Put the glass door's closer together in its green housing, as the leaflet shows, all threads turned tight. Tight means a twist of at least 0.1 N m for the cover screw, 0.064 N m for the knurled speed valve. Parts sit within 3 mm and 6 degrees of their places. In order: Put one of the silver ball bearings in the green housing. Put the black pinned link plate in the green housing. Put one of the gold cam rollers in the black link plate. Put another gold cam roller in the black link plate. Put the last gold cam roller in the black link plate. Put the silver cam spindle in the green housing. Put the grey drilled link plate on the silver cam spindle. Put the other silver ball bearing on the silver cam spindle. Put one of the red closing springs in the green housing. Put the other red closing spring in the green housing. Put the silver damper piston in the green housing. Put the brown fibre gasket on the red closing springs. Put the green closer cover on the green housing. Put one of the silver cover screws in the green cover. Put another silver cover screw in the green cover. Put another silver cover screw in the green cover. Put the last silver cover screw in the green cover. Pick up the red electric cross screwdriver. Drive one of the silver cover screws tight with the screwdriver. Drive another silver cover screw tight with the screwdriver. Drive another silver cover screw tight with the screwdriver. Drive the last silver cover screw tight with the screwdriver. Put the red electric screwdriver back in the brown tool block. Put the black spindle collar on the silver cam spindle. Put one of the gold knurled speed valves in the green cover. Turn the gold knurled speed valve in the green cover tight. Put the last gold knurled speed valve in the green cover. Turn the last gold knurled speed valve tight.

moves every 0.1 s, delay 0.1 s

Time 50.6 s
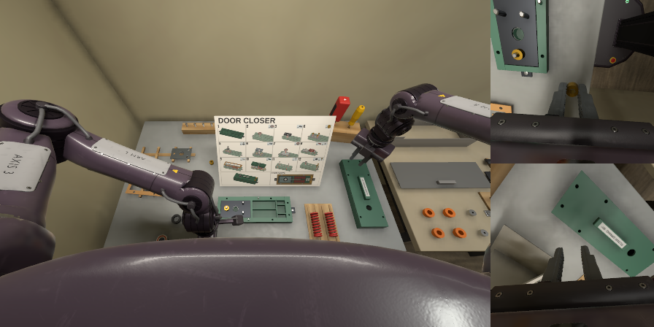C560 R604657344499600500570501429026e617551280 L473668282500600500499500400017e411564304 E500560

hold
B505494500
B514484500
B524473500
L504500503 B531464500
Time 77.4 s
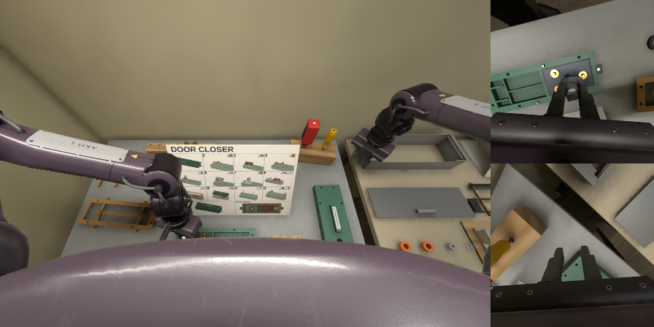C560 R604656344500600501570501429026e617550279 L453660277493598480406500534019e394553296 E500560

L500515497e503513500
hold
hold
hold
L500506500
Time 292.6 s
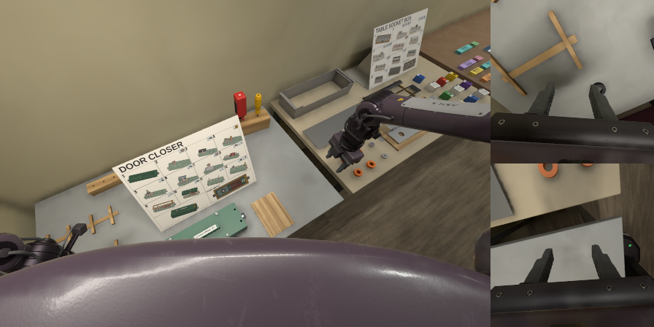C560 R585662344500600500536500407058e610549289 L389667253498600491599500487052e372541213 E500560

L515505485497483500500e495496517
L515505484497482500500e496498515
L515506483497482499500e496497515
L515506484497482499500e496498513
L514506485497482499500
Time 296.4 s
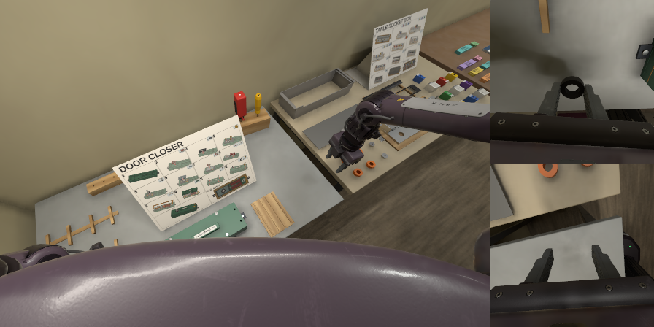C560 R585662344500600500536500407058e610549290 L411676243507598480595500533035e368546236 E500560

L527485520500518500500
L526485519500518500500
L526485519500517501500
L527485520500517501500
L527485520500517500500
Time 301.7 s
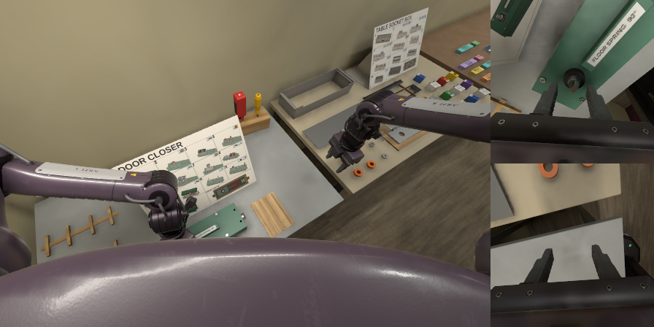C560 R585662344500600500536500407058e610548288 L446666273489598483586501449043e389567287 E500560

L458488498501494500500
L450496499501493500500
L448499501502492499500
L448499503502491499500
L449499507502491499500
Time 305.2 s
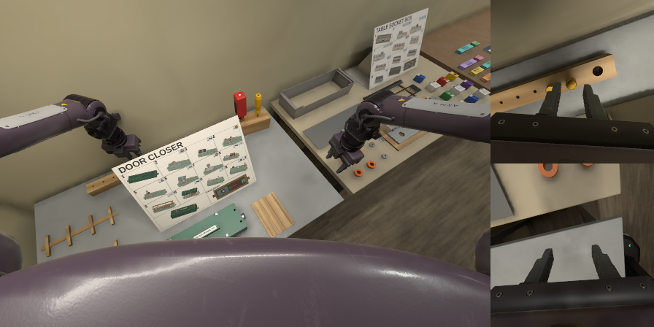C560 R585662343500600500536500407058e611548288 L389667357499599511600500507033e386558287 E500560

L500495498506515500500
L500496498506513500500
L500499498505510499500
L500505499503506499500
L500511499501503500500
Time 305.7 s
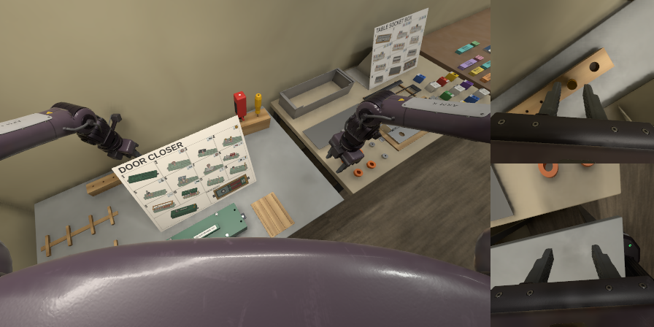C560 R585662343500600500536500407058e611548288 L389666356503598520599500483033e381556280 E500560

L501508499
hold
hold
hold
hold
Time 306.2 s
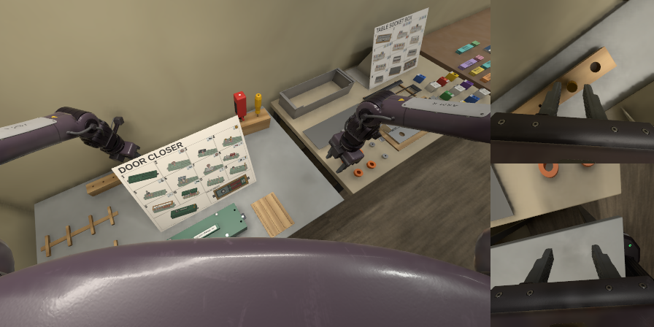C560 R585662343500600500536500407058e611548288 L389669356503598521598500481033e381557280 E500560

hold
L501508499
L501516499500501499500
L501516499e509507510
L501511499
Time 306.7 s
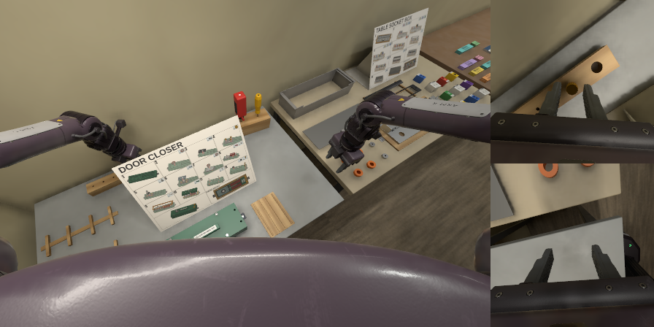C560 R585662343500600500536500407058e611548288 L389674356504598520598500481033e383559281 E500560

L501505499
hold
hold
L500499498500500501467
hold
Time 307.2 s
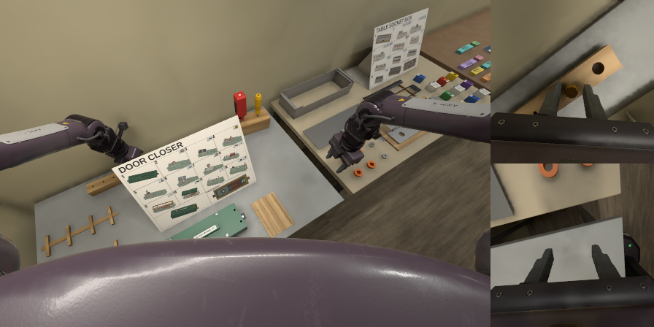C560 R585662343500600500536500407058e611548288 L389676356504598521598500481033e384560283 E500560

hold
hold
hold
hold
hold
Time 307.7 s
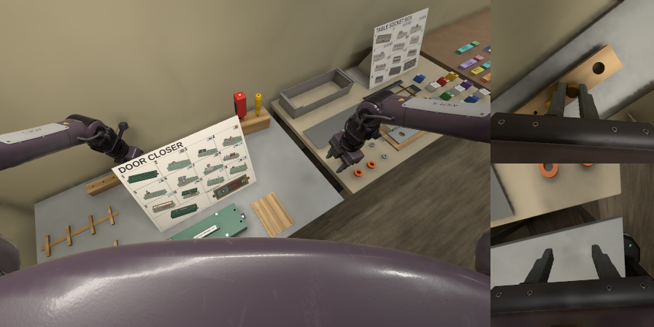C560 R585662343500600500536500407058e611548288 L389676356504598520598500481018e384560283 E500560

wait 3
L500491499
L500484499
L501478499
L502475499
L507469503
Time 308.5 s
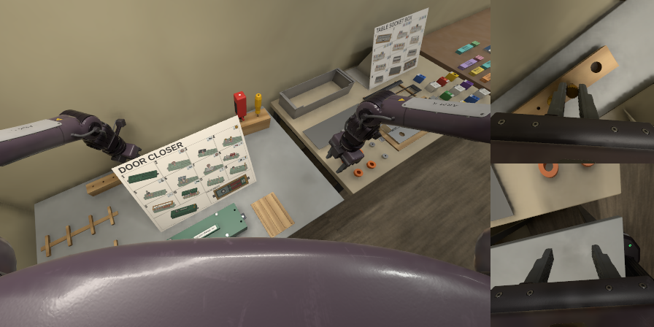C560 R585662343500600500536500407058e611548288 L389671356504598521598500481018e382557281 E500560

L515465507
L527466512500501500500
L536470515500502500500e510489516
L541471515500503500500
L542470512500503500500
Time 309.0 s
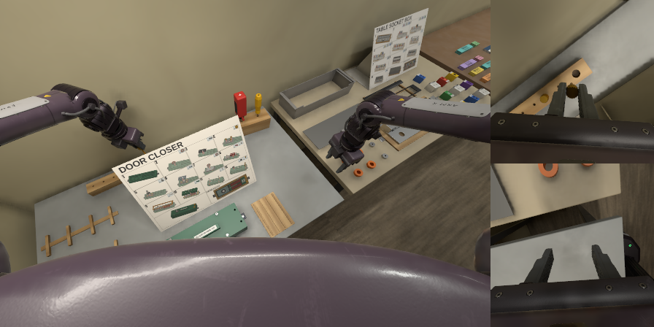C560 R585662343500600500536500407058e611548288 L400653362504598521598500479018e382551282 E500560

L541470508500503500500
L540469505500503500500
L540467501500503500500
L539466498500503500500e511486512
L538466494500503500500e511485511
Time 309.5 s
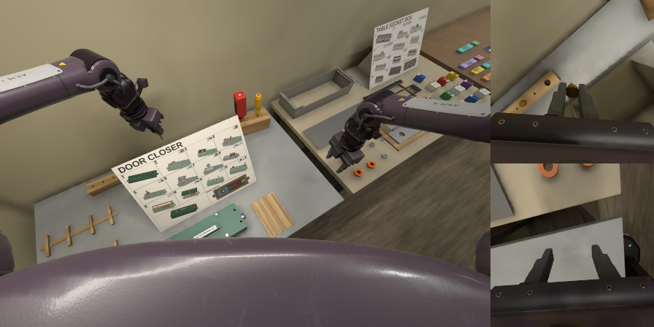C560 R585662343500600500536500407058e611548288 L423636366505598521596501473018e387545288 E500560

L537465490499503500500
L535465485499504500500
L534465482500504499500
L533465479500503499500e508477504
L531468475500503500500e510468503
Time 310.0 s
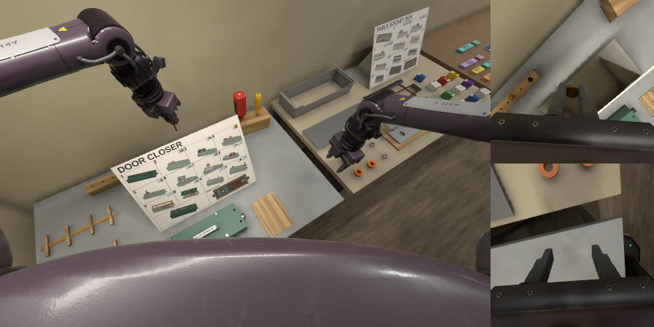C560 R585661343500600500536500407058e610548288 L443617360507598520594500467018e390537291 E500560

L531478470500504500500e508481503
L532491466499504500500
L531508465499504500500
L527521465500504500500
L524529467500503499500
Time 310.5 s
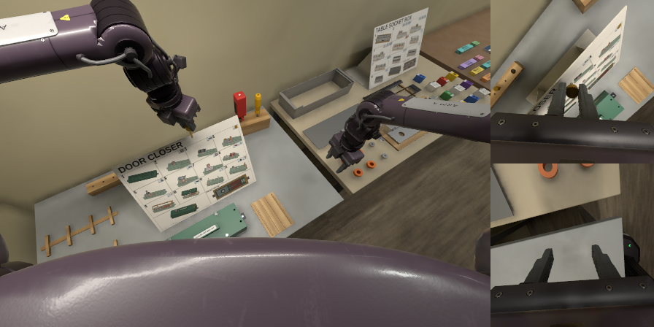C560 R585662343500600500536500407058e610548288 L460610344507598519592501461018e393530293 E500560

L522533468500503499500
L522534468500503500500e512513513
L522533467500503500500e515512514
L521533467500503500500
L521534468500503500500
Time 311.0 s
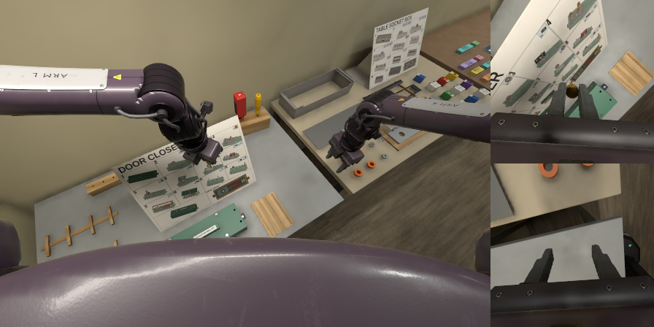C560 R585662343500600500536500407058e610548288 L474628326509598519590501456018e399537299 E500560

L522534468500503499500
L521534469500503499500
L520535472500503500500e527523513
L518537476500502500500
L511533484
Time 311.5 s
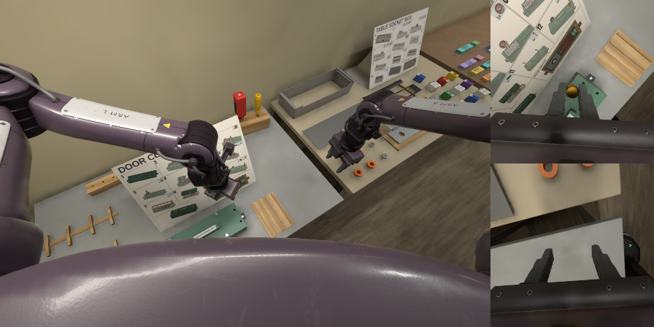C560 R585662343500600500536500407058e610548288 L485647310510598518587500451018e412549307 E500560

L503526493500501500500
L499514498
L498504498
hold
hold
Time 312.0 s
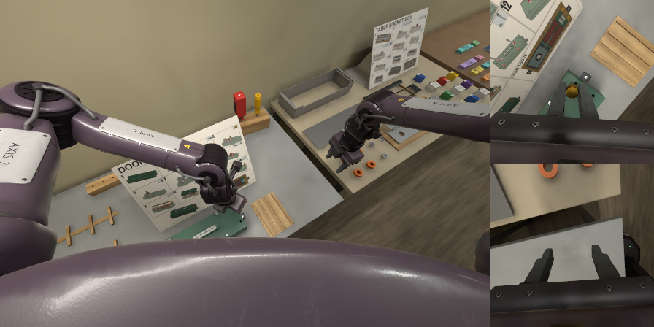C560 R585662343500600500536500407058e610548288 L488659306510598518586501449018e416558308 E500560

L501501498500500499500
L502503496
L502504495
L502504496
L500504497
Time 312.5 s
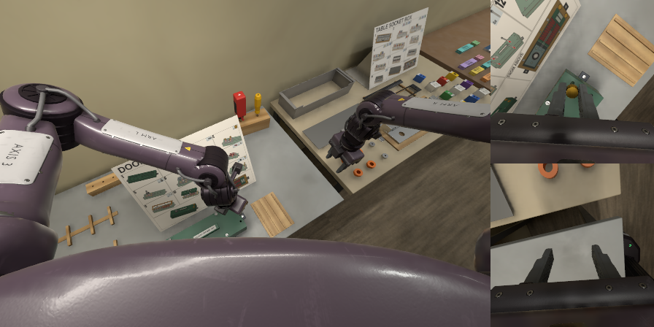C560 R585662343500600500536500407058e610548288 L489660304511598518586500449018e417559308 E500560

L499503498
L499503499
L499504499499500500500
hold
hold
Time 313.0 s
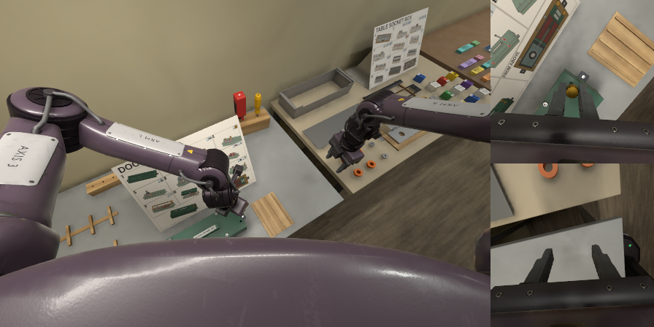C560 R585662343500600500536500407058e610548288 L490663304511598517586500449018e417561308 E500560

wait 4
L498499499
hold
hold
hold
L499512499e503504500
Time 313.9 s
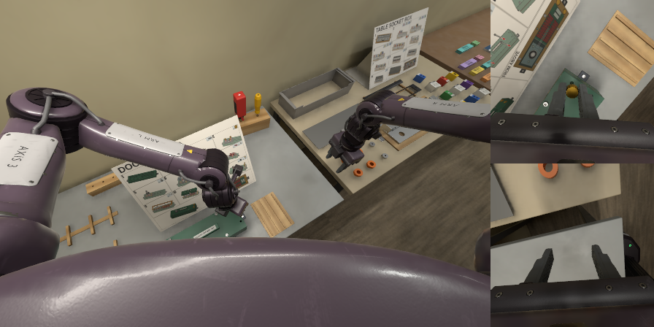C560 R585662343500600500536500407058e610548288 L489663304511598517586499449018e417561308 E500560

L499523499e504509500
L499522499
L499516499
L499509499
hold
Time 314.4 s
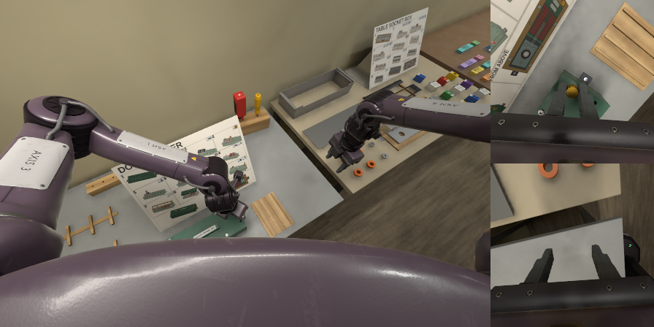C560 R585662343500600500536500407058e610548288 L489672304511598517586500449018e419565307 E500560

hold
L499501498500500500510
hold
hold
hold
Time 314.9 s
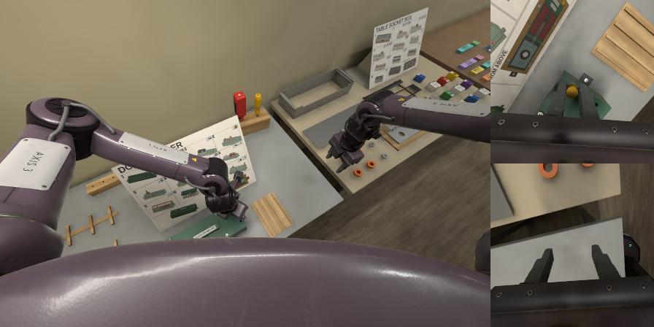C560 R585662343500600500536500407058e610548288 L489673304511598517586500449026e419565307 E500560

hold
L499499499499500501500
L499499498497500502500
L499499499495500502500
L499500499495500503500
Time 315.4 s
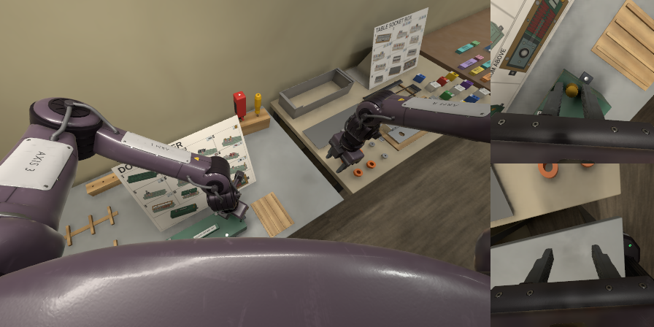C560 R585662343500600500536500407058e610548288 L489673304509599514586500449028e420566308 E500560

L498500498496500503500
L499500498496500503500
L499499498495500503500
L499500498495500502500
L499500499496500502500
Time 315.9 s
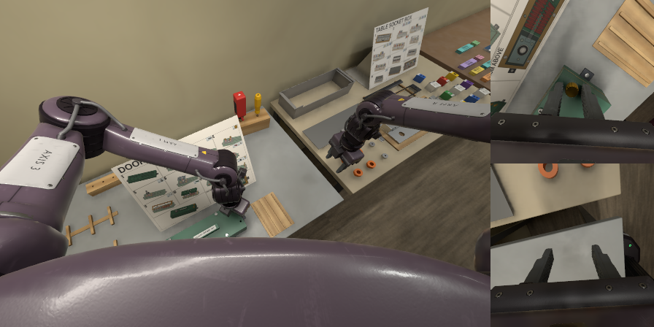C560 R585662343500600500536500407058e610548288 L489673303503600505586500449028e423566308 E500560

L498500499496500503500
hold
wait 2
L499499498500500500472
hold
hold
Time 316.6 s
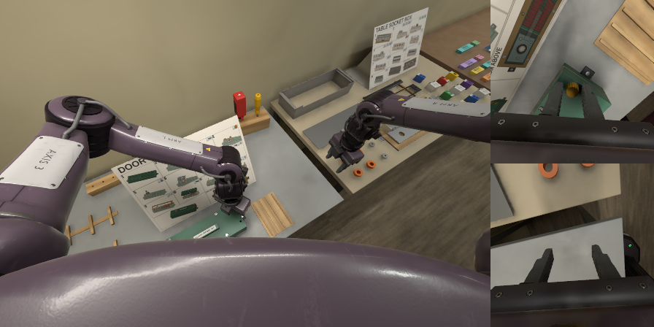C560 R585662343500600500536500407058e610548288 L489673303500600500586500449028e425566309 E500560

hold
hold
hold
hold
hold
L500500499500512500500
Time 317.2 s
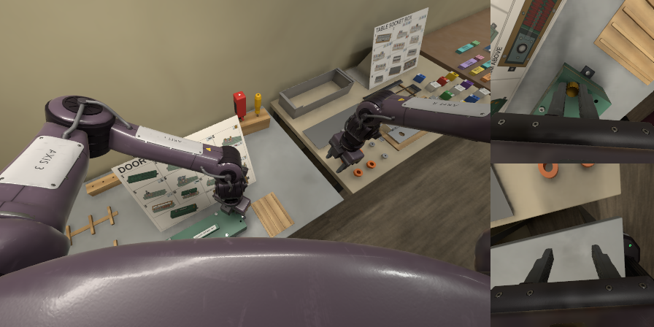C560 R585662343500600500536500407058e610548288 L489673303500600500586500449018e425566309 E500560

L500500499500532500500e508488505
L500500499500546500500
L500500499500551500500e512484506
L500500499500551500500
L500500498500551500500
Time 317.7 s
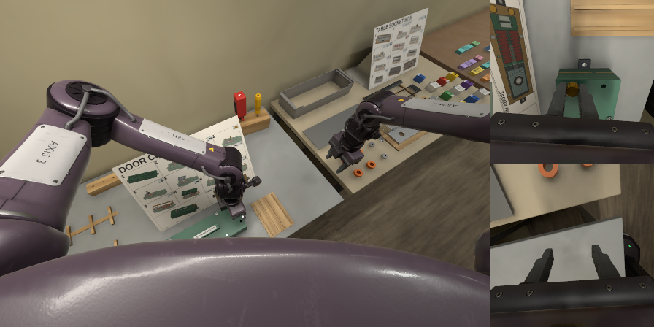C560 R585662343500600500536500407058e610549288 L489673304500600500532500405018e430560311 E500560

L500500498500551500500e506494502
L500500498500551500500e500501500
L500500497500551500500e500501500
L500500497500551500500e502500500
L500500497500551500500e501501500
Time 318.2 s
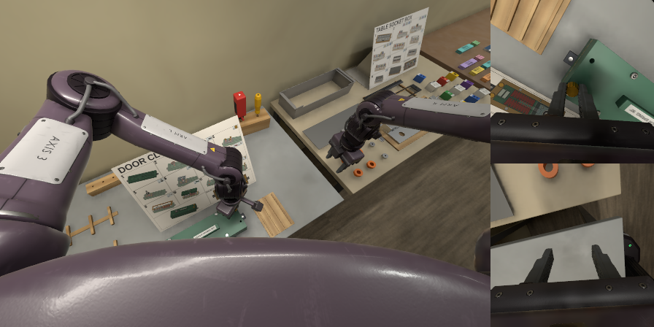C560 R585662343500600500536500407058e610548288 L489673304500600500440500420018e432557312 E500560

L500500496500551500500e501501500
L500500496500551500500e501501500
L499500496499551500500e499501500
L499500496499551500500e501500500
L499499496500551500500e501500500
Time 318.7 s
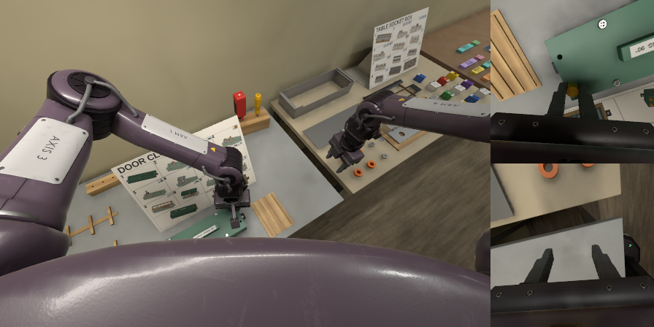C560 R585662343500600500536500407058e610548288 L489673304500600500400500504018e432556312 E500560

L498499496500552500500e501500500
L498499496499551500500e501500500
L498499496500551500500e499503499
L497499496500551500500e500500500
L497499496500551501500e503497501
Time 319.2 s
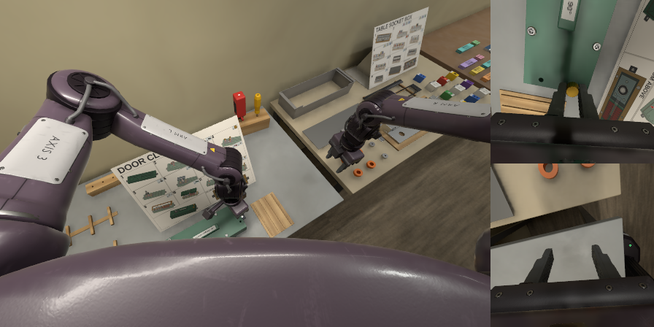C560 R584662343500600500536500407058e610548288 L489673304501600501448500585018e432556312 E500560

L497499497500551501500e501500500
L497499497500551501500e499504499
L497499497500551501500e500501500
L497499498500551501500e501501500
L497499498500552501500
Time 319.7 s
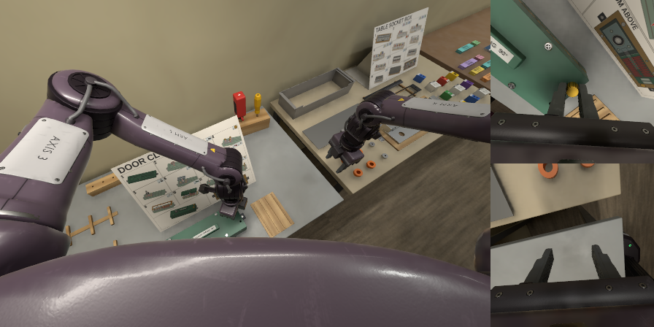C560 R584662343500600500536500407058e610548288 L489674303501600500541499591018e432557312 E500560

L497499499500540501500
L497499499500518501500
hold
hold
L497499499500500500510
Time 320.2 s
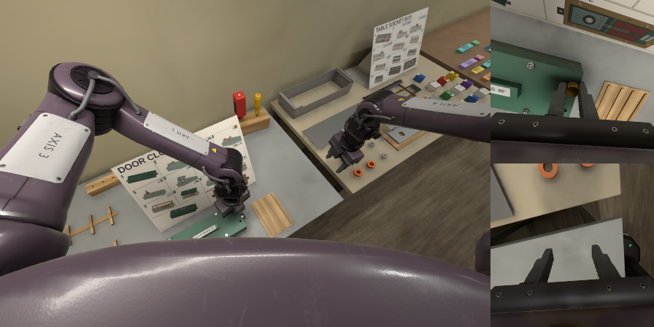C560 R584662343500600500536500407058e610548288 L489673303500600500577500564018e434554313 E500560

hold
hold
hold
hold
hold
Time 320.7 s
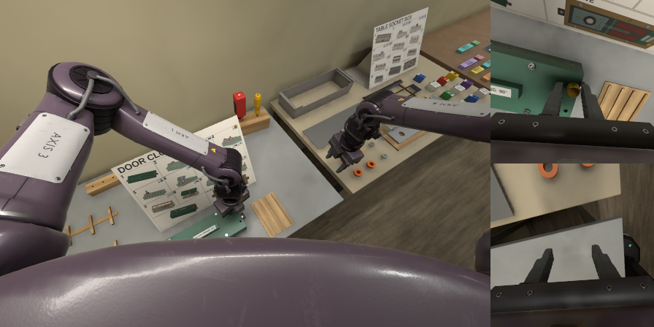C560 R584662343500600500536500407058e610548288 L489673303501600500577500563028e434554313 E500560

L500500499500496500500
L500500499500478500500
L499499499500459500500
L499499499500451500500
L499500499500450500500
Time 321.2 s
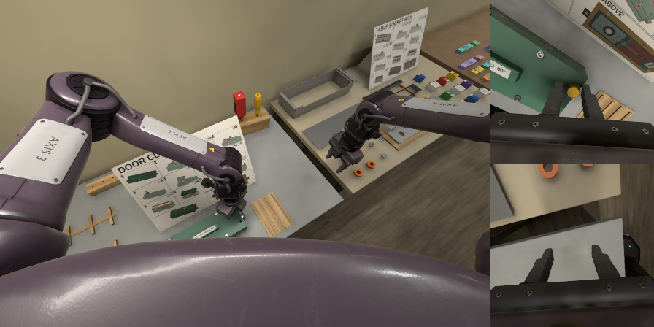C560 R584662343500600500536500407058e610548288 L489673303500600500544500590028e431557312 E500560

L499500499500449500500
L499500499500449500500
L499500499500449500500
L499499499500450500500
L499499499500450500500
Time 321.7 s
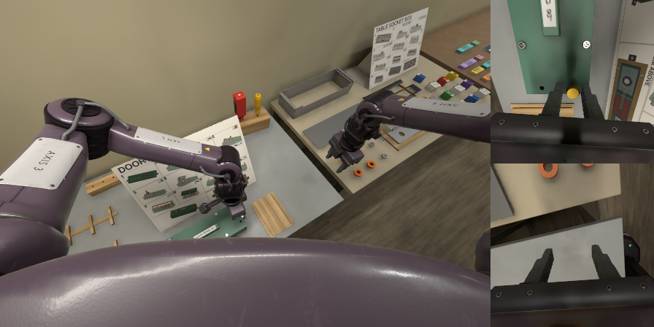C560 R585662343500600500536500407058e610548288 L489673303501600500450501587028e425567308 E500560

L499500499500450500500
L499500499500449501500
L500499499500449501500
L500499499500449500500
L499500499501450500500
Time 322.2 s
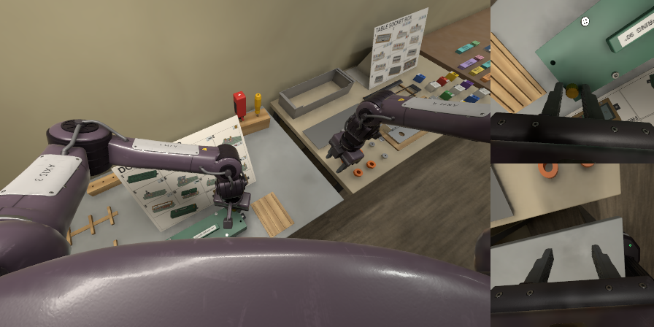C560 R585662343500600500536500407058e610548288 L489673303500600500400500508028e421575304 E500560

L498500499501450500500
L499500499500450500500e498510494
L499500499500449500500
L499499499500449500500e501501499
L499499498500449500500e501498501
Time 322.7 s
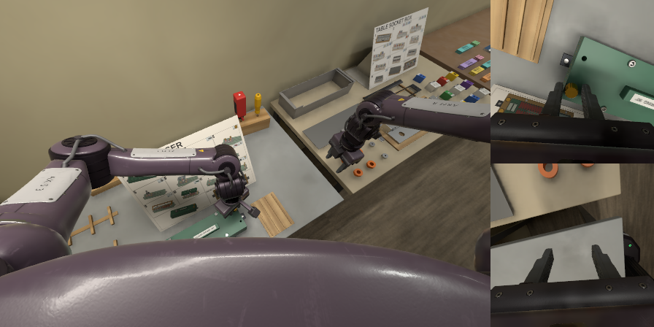C560 R585662343500600500536500407058e610548288 L489673303500600500437500422028e419582300 E500560

L500499499500450500500e501498502
L499500498500450500500e501500501
L499499499500450500500e501499501
L499499499500450500500
L499500499500449500500e500500500
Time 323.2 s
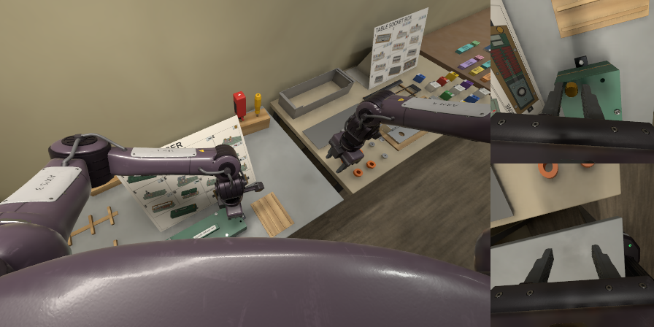C560 R585662343500600500536500407058e610548288 L489673303500600500529500404028e419582300 E500560

L499500499500449499500e500499501
L500499500500453499500e501496503
L499500498500471500500
hold
L499499499500499500500
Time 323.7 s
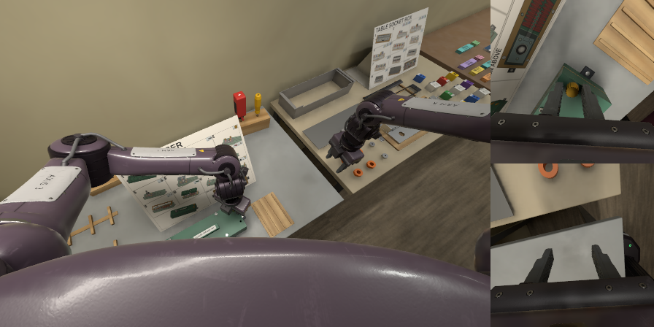C560 R585662343500600500536500407058e610548288 L489673303500600500586500449028e419581300 E500560

L499499499500500500472
hold
hold
hold
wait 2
L499499499500504500500
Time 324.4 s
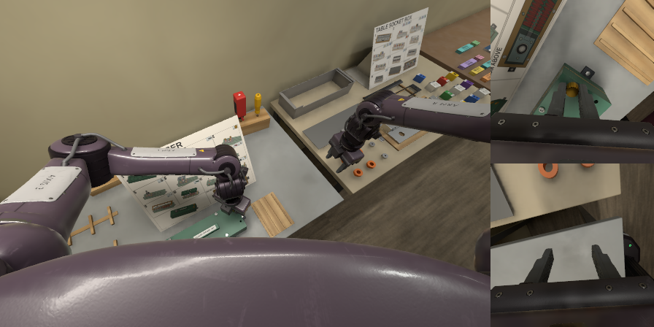C560 R585662343500600500536500407058e610548288 L489673303500600500586500449018e419581300 E500560

L499499499500522500500e503492505
L499499499500541500500
L499499499500549500500
L500499498500550500500e506487509
L500499498500550500500
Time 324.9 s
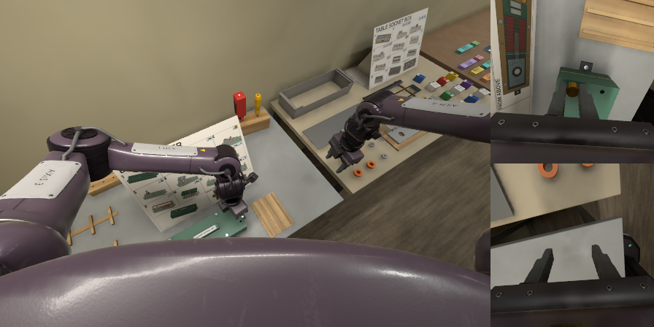C560 R585662343500600500536500407058e610549288 L489674304500600500550500413018e420578303 E500560

L500499498500551500500e507485509
L500499498500551500500
L500499498500551500500
L500499497500550500500e509484508
L500499497500551500500
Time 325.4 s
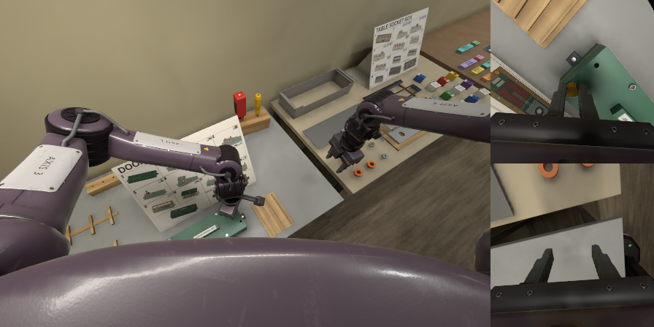C560 R585662343500600500536500407058e610548288 L489673304500600500456500410018e423570307 E500560

L500499497500551500500
L500499497500550500500
L499499496500551500500e512482507
L499499496500551500500e514480507
L499499496500551500500
